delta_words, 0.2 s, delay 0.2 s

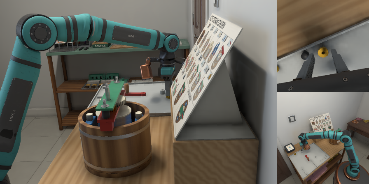R 110 444 1303, 0 100 0, -26 0 -97, 42. Camera 1284, -2 32 95, 100 7 0

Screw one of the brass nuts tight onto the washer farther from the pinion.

R down 19 tipaway 0
